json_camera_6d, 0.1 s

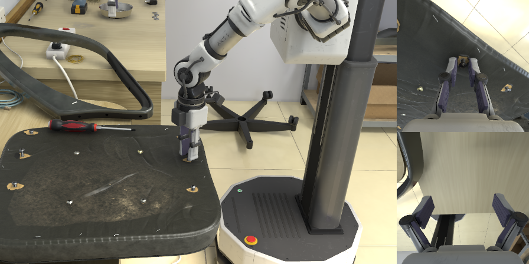R -302 -425 1818, -5 87 49, -6 -49 87, 96. L -24 49 1285, -5 87 48, 64 40 -66, 20. Camera 767, 5 -87 -49
{"right": {"position": [-0.302, -0.425, 1.818], "rotation": [-0.997, -0.015, -0.077, -0.060, -0.491, 0.869], "gripper": 0.096}, "left": {"position": [-0.024, 0.049, 1.285], "rotation": [0.769, -0.276, 0.577, 0.638, 0.399, -0.659], "gripper": 0.020}}

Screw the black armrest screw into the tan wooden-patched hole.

{"right": {"position": [-0.302, -0.425, 1.818], "rotation": [-0.997, -0.016, -0.078, -0.060, -0.490, 0.870], "gripper": 0.096}, "left": {"position": [-0.023, 0.049, 1.285], "rotation": [0.360, -0.439, 0.823, 0.932, 0.213, -0.293], "gripper": 0.020}}
